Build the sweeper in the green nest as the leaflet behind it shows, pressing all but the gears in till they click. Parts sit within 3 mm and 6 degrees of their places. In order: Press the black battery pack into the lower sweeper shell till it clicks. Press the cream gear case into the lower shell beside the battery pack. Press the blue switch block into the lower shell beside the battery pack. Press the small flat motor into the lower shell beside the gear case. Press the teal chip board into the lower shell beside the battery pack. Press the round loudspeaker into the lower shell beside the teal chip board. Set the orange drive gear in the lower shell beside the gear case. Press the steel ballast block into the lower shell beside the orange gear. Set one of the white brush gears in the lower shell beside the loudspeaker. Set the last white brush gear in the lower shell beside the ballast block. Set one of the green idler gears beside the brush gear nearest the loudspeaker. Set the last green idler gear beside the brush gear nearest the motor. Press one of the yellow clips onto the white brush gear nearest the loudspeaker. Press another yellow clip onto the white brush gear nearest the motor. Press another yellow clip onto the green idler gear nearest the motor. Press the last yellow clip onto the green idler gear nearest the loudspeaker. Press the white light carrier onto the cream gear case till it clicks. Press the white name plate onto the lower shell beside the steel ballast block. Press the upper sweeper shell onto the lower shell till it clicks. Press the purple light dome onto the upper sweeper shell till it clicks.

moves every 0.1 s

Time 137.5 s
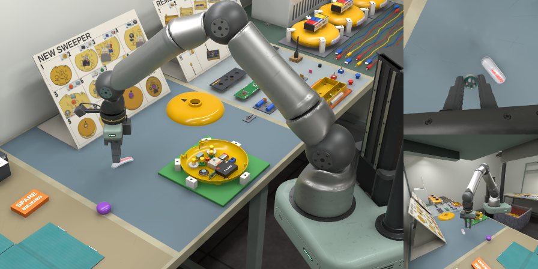C535 R447761598499600500494500600021e518648581

R556500504500497499500
R556500504500497500500e534478503
R556500504499497500500e534479502
R556500504499496499500e532481498
R555500503500496499500e530483496
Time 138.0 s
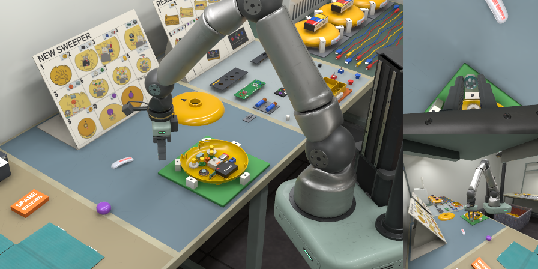C535 R475761600499600500489500599021e536636581

R555500503500497499500
R555500504500497500500
R552501504500497500500
R546502503500498499500
R532504502500498499500
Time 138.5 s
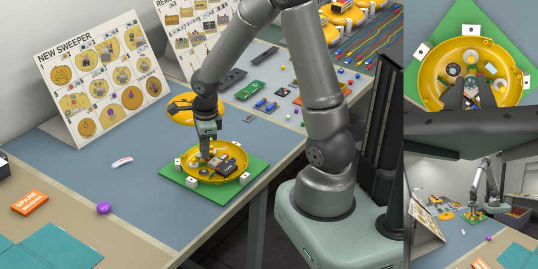C535 R506761603500600500482500598021e552628578

R518506501
R508505501
hold
R500500500
hold
hold
